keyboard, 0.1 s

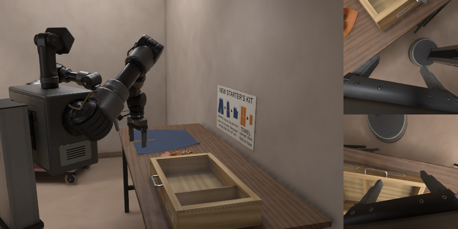R -166 451 1434, -1 100 3, -61 -3 79, 102. L -336 444 1605, 28 94 -20, -58 0 -81, 110. Base. Camera 717, 0 22 98, 100 1 0

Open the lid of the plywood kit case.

R> d2 f4 s3 i1 e4 x6
